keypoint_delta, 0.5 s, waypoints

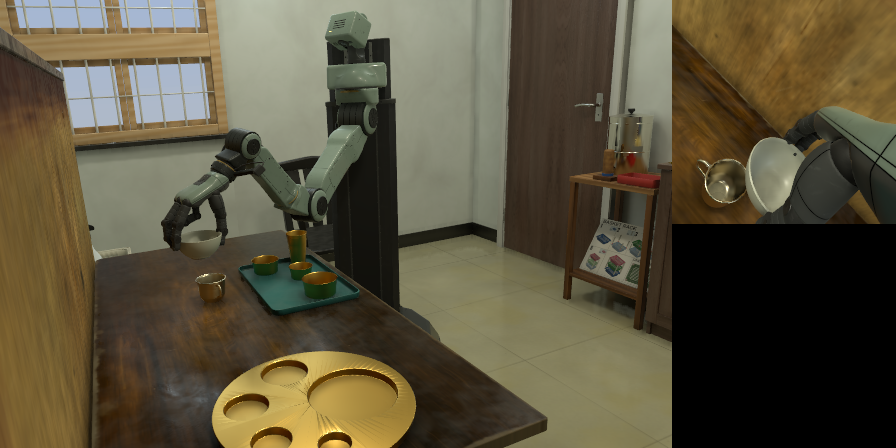R -340 331 1169, -11 99 -10, -76 -14 -63, 94, tips 19 1 148, 31 116 150, 8 112 150, -14 51 67. Base. Camera 1185, -1 25 97, 100 5 0

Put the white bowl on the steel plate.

R371516640498498476491502543t500511502i499491501m500494500r500500500 B500500500
